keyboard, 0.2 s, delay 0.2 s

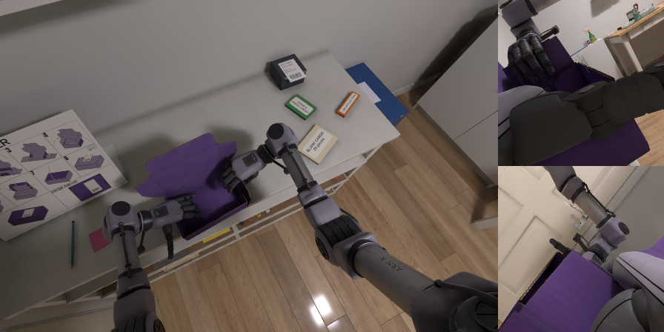R -42 764 280, -38 90 -21, -79 -44 -44, 44, tips 15 16 124, 23 75 125, 5 75 125, -13 75 122, -34 75 109. L -209 839 180, 37 93 7, -82 36 -44, 72, tips 120 4 40, 24 -81 126, 5 -86 123, -14 -83 121, -42 -113 95. Base. Camera 1662, 0 91 42, 100 0 0

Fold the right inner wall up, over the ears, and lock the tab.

R> a2 f10 s1 i3 l6 x15 thumb 0 7 -1 index 0 -4 0 middle 0 -3 0 ring 0 -5 0 L> x2
